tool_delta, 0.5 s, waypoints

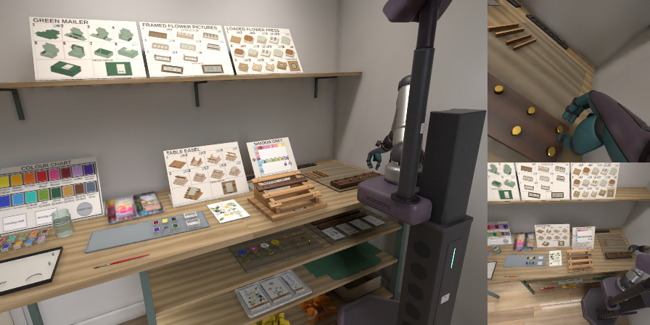R 762 506 1553, 0 100 0, -41 0 91, 24, tips 15 27 125, 23 66 125, 6 66 125, -10 40 66, -22 39 60. Base. Camera 580, -1 27 96, 100 4 0

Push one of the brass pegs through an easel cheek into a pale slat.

R501499515500500500500t499500500i500500500m500500499r500500499l501501499 B500500500
